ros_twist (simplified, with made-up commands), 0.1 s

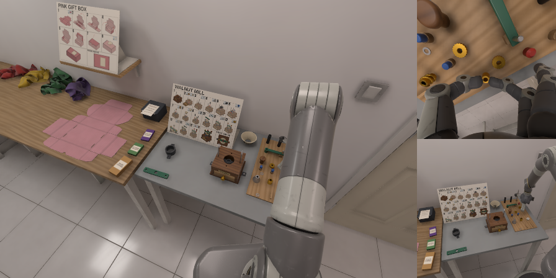R 579 -295 34, 0 0 -100, 46 -89 0, 10, tips 0 -19 158, 30 105 171, 0 14 160, -30 106 171. Base. Camera 19 151 900, 67 -4 -74, -6 -100 0

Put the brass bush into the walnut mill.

twist: {linear: {x: 0.043, y: 0.129, z: 0.128}, angular: {x: 0.00, y: 0.00, z: 0.00}}
gripper: {position: 0.000}
thumb: {thumb_x: 0.000, thumb_y: 0.000, thumb_z: 0.000}
index: {index_x: 0.000, index_y: -0.028, index_z: 0.010}
middle: {middle_x: 0.000, middle_y: 0.000, middle_z: 0.000}
ring: {ring_x: 0.000, ring_y: 0.000, ring_z: 0.000}
cmd_vel: {linear: {x: 0.000, y: 0.000}, angular: {z: 0.00}}
